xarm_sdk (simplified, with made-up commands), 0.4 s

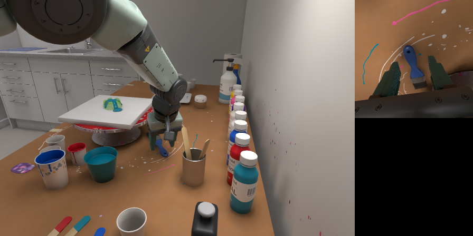R 615 172 44, 7 33 -94, -97 22 0, 54. Camera 329 -357 398, 50 77 -40, 84 -54 1
arm.set_servo_cartesian([614.6, 172.3, 43.7, 179.9, 20.0, -103.0])
arm.set_gripper_position(488)

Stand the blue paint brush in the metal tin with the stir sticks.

arm.set_servo_cartesian([614.5, 172.4, 39.7, 180.0, 20.0, -103.0])
